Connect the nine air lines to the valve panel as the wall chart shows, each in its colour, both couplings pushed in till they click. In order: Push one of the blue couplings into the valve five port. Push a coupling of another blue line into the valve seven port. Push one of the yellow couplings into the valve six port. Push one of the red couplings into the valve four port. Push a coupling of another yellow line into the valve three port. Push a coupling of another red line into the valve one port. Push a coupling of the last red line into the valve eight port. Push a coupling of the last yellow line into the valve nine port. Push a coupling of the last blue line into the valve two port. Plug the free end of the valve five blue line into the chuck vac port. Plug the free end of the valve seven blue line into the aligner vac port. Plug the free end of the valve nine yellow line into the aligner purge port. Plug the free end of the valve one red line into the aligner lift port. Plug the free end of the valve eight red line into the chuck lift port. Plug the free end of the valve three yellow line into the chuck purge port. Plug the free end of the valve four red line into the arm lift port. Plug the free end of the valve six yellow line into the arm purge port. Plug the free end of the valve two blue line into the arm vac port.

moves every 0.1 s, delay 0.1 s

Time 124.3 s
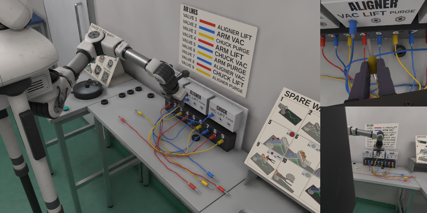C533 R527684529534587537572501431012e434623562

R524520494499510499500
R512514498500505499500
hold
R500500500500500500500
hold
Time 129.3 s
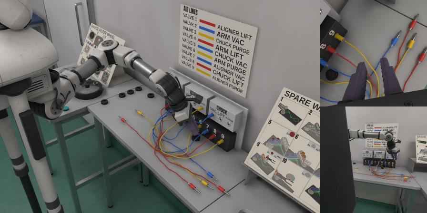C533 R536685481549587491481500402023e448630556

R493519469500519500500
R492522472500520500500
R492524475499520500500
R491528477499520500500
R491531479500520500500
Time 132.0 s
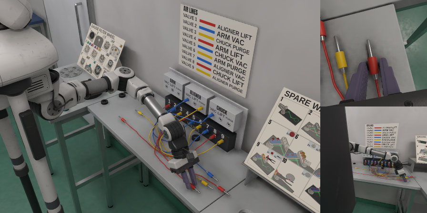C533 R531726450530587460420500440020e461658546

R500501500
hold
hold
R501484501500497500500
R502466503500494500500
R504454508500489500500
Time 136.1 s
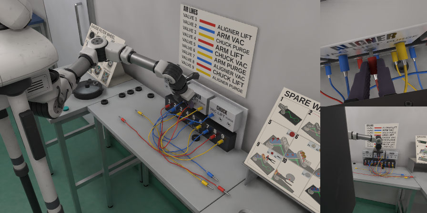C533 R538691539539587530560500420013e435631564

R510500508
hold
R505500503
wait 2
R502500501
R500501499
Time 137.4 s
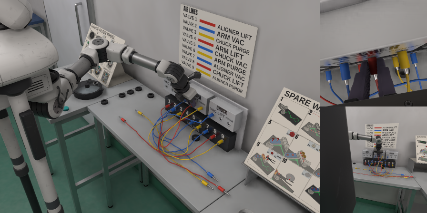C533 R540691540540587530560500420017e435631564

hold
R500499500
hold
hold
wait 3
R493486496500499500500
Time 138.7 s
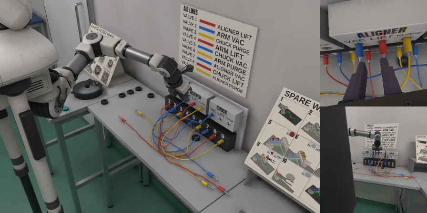C533 R529681540536587535570500429023e429624565

R458502515500480501500
R458503515500480500500
R458503515500480500500
R458503514500480501500
R459503513500480501500
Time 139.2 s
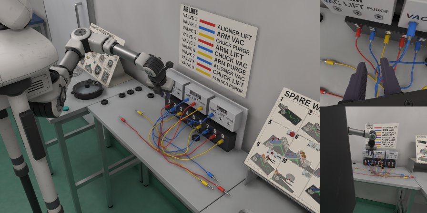C533 R507682548521587545591499458023e416621567

R460504513500480501500
R462507512500480500500
R463510510500480500500
R465514507500480501500
R468518506500480501500
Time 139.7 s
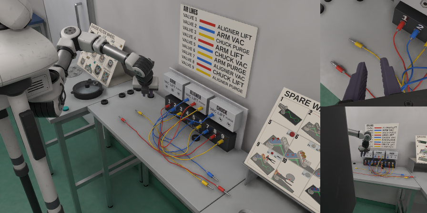C533 R484686555502587550600499498023e404620569

R470522504500480500500
R472525502500480500500
R474528500500481501500
R476531498500481501500
R478534496500480500500
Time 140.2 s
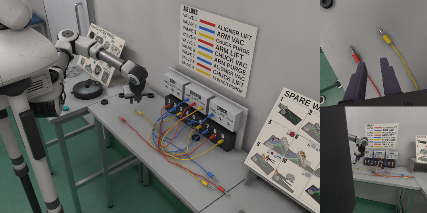C533 R470697557485587548595500530023e401625571

R480535496500481500500
R483531496500484500500
R487524497500487500500
R493513498500493500500
hold
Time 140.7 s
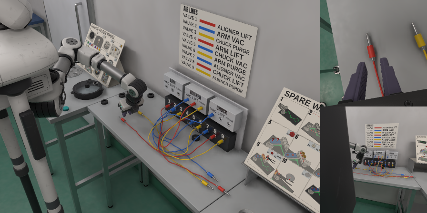C533 R460714556470586541580500560023e401635573

hold
hold
hold
R495506508499500500497
R489511515
R488514515
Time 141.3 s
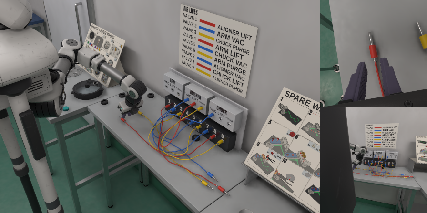C533 R458716558470587540580500560023e398636573

R492514511
R496514506
R499514502
R500514500
R500513500
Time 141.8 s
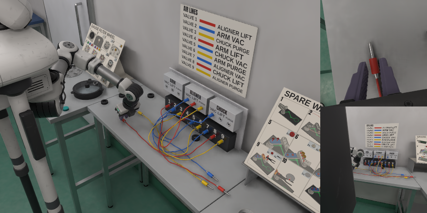C533 R456723562470587540580500560020e396639574

R500508499
hold
hold
R500502500500500500480
hold
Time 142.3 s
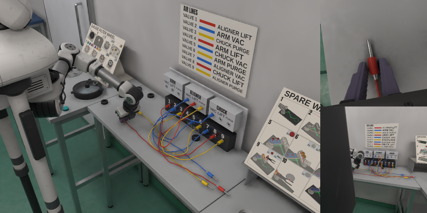C533 R456726562470587540580500560020e397641574

hold
hold
hold
hold
R501485500499502500500
R502467501499504500500
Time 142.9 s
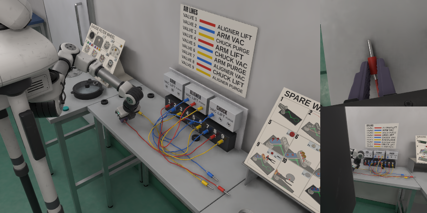C533 R456726562470587540580500560013e397641574

R507453502500508500500
R514449502500512500500
R521448503500515500500
R525450503500517500500
R529455499500519500500
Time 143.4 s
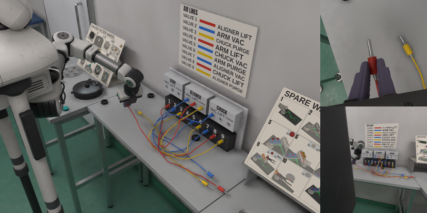C533 R463701563479587545591500542013e394626571

R533461494501519500500
R538471486501519500500
R542480480500519500500
R545490473500519500500
R547496469500519500500
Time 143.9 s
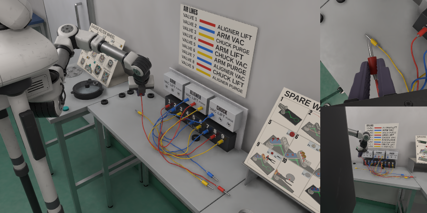C533 R482684555496587550600500508013e403617568

R547499467500519500500
R548499467500519499500e541507493
R548499466500518499500
R547500466500518499500
R547500466500518500500
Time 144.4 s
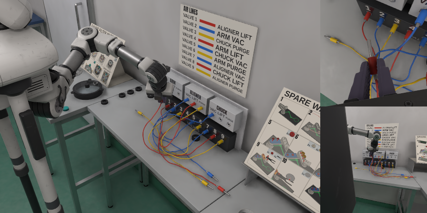C533 R507683537513587548597500474013e426619564

R547499466500519500500
R547499466500519499500
R547500466500518499500
R547500465500518499500
R547500465500519499500
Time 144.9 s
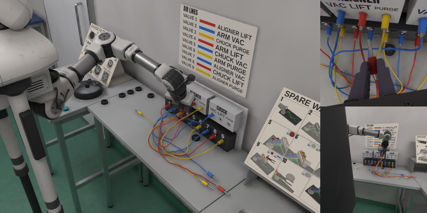C533 R531683518528587542583501444013e445621555

R547503467499519500500
R545508471499517500500
R537516480500514499500
R526521489500510499500
R513515497500505499500
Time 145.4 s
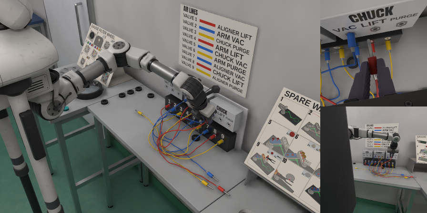C533 R553688502539587531562501422013e461627544

hold
hold
hold
R501500500
R503501500
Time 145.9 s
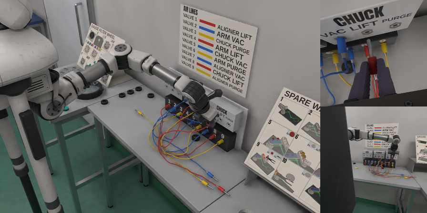C533 R555690502540586530560500420013e462630543

R506501503
R509500507
R510500509
R510500509
R512500509
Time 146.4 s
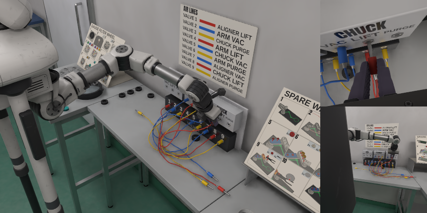C533 R559690505540587530560500420013e463631542

R512500509
R512500510
R512500510
R510501508
hold
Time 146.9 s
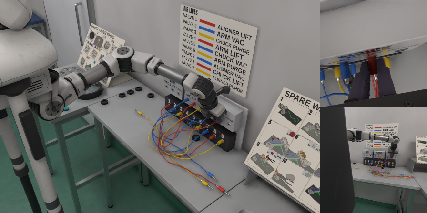C533 R564690508539587530560500420013e465632540

R505501504
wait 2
R502501501
R500501499
R499501499
hold
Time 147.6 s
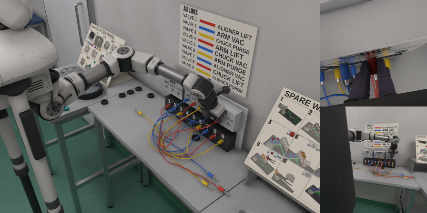C533 R564690508540587530560500420013e465632541

hold
R499500499499500501515
R499500499499500501510
hold
hold
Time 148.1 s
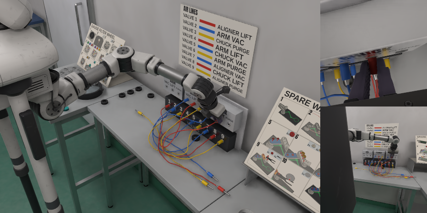C533 R564690508540587530560500420013e465632541

hold
R500500500
hold
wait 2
R494486495500502500500
R488475489500505500500
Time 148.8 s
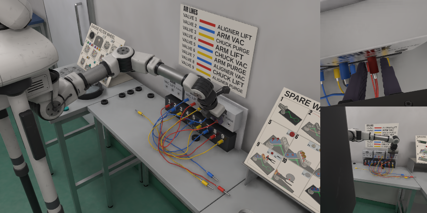C533 R563690508540587530560500420023e465632541

R486479483500511500500
R488495479500516500500
R491507478500518500500
R492513479500518500500
R492515479500519500500
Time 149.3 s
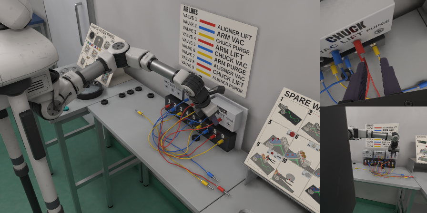C533 R557685498546587519539500408023e460628545

R492515480500519500500
R492515479500519500500
R492515479500519500500
R492516479499518500500
R492515479499518500500
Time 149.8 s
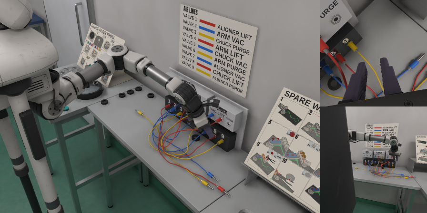C533 R552693487550587503505501400023e458633548

R492515479500519500500
R491515480500519500500
R491515480500519500500
R491515480500519500500
R491515479499518500500
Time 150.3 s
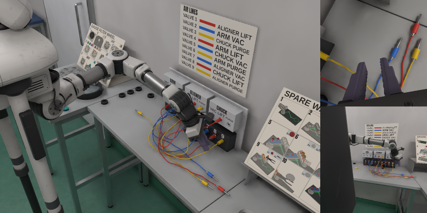C533 R547702475547587484467501406023e457641550

R491515479499518500500
R490515480500519500500
R490515480500519500500
R490515479500519500500
R491515480500518500500
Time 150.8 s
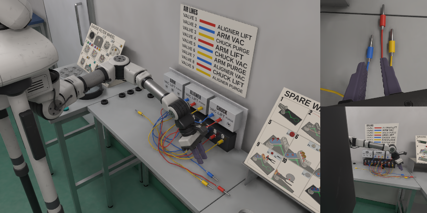C533 R542709466540586470440500420023e457646550

R492513483500515500500
R494510488500512500500
R496505493
hold
hold
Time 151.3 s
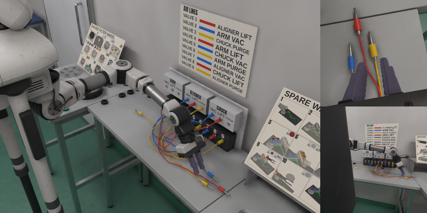C533 R539715459533587462425501434023e459651549

hold
R507506493500501501497
R513511487
R513514486
R509514490
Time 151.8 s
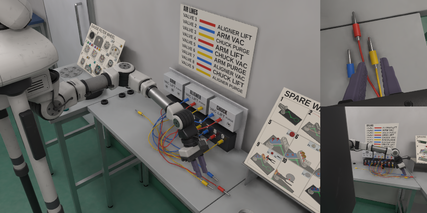C533 R542717455532587462424500435020e462652546

R504514495
R502514498
R501514500
R500513500
R499508500
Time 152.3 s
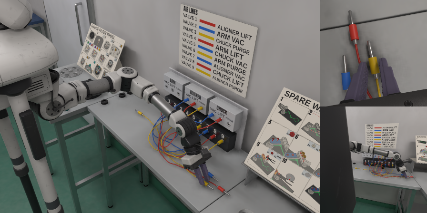C533 R544726453532587462424500435020e465657542

R500503500
hold
R500501500500500500480
hold
hold
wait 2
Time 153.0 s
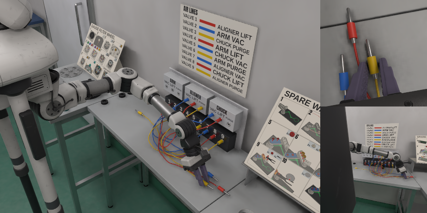C533 R544726453532587462424500435016e465658542

hold
hold
hold
R502486501500495500500
R503471502500490500500
R504465506500486500500
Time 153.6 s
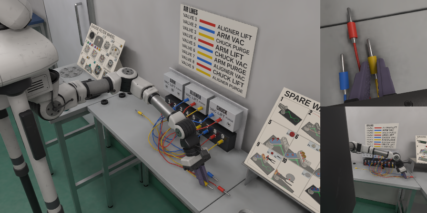C533 R544724453533587463426500433012e465656542

R505469510500484500500
R508478514500482500500
R509485515500482500500
R509488516500482500500
R509488517500482500500
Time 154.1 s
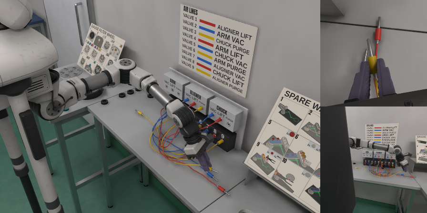C533 R547710459543587474449500414012e464647543

R509488517500482500500
R509489517501482500500
R508489516501482500500
R508488517500482500500
R508488517500482500500
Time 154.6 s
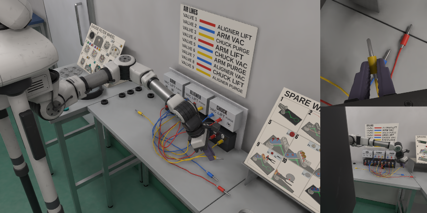C533 R552704468549587490480500402012e465642543

R508489517500482500500
R508489517501481500500
R508488517501481500500
R507488516500482500500
R507489517500482500500
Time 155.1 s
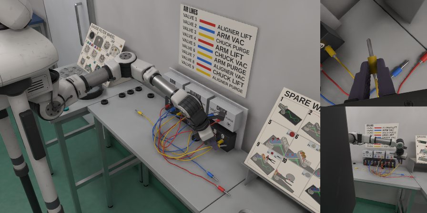C533 R557698476549587507514500401012e467638540

R507489517500482500500
R507489517501482500500
R507490518501482500500
R506491519500483500500
R504494520500485499500
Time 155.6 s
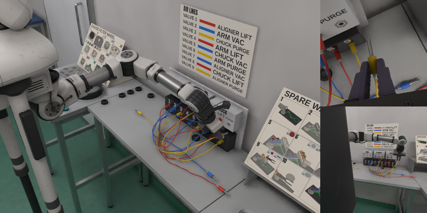C533 R560692486544587523546500411012e469634536

R502497518501488499500
R501499511
R501500504500498500500
R500500501
hold
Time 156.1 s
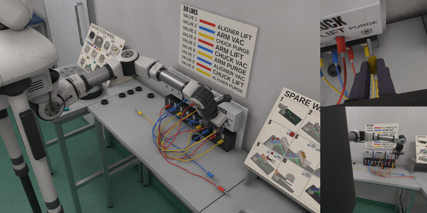C533 R562690493540586530560500420012e470633535

hold
R501500500
R502500500500500501500
R506501503
R509501507
R511500509
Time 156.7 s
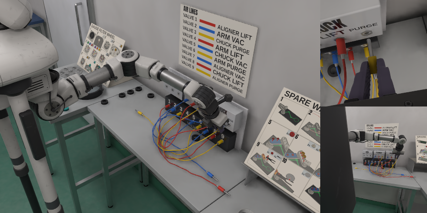C533 R564690494539587530560500420012e470634534

R511500509
R511500509
R511500509
R512500510
R512501510
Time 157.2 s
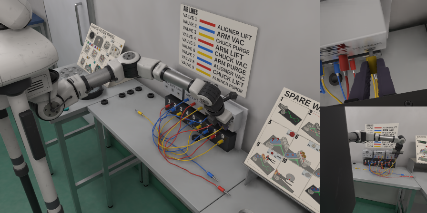C533 R568690497539587530560501420012e471635532

R510501508
R506501505
hold
hold
R502501501
R499501499
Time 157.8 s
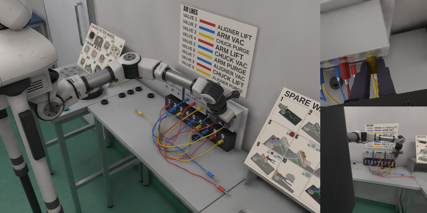C533 R571690499539587530560501420012e472635531

hold
R499500499
R499500499
hold
R499500499500500500514
R499500499500500500511
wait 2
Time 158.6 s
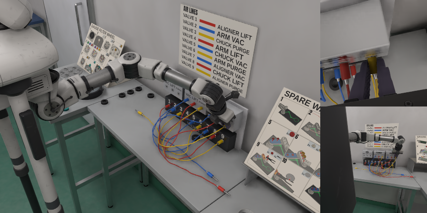C533 R571690499540587530560500420014e472635532

R499500499
hold
hold
hold
R494487495499502500500
R489475489499505500500
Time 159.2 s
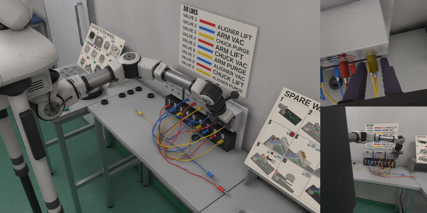C533 R570690498540587530560500420023e471634533

R488479484500511500500
R490493480500515500500
R493506479500517500500
R495513479500518500500
R496515480500519500500
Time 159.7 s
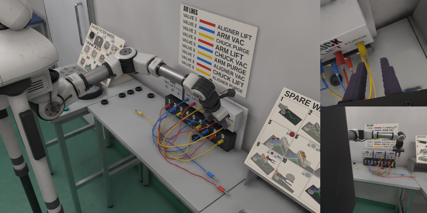C533 R565684490545587521543500409023e468632536

R496515480500519500500
R496515480500518500500
R496516480500518500500
R495516480500518500500
R495515480500518500500
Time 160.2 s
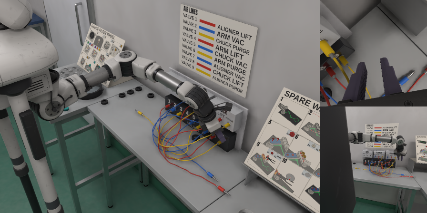C533 R562692479550587505510500400023e467637539

R495515480499518500500
R495515480499518500500
R495516481500518500500
R494516480500519500500
R494515480500519500500
